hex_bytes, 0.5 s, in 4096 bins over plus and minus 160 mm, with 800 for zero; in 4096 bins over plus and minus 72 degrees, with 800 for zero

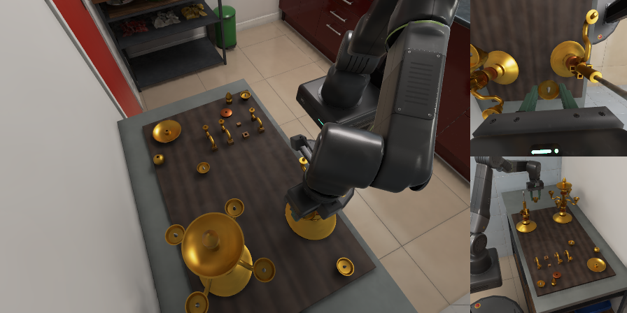R 135 493 171, 0 100 0, 90 0 44, 42. Base. Camera 1581, -4 84 54, 100 4 0

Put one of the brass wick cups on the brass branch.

CB5B88683800800800B45800800800
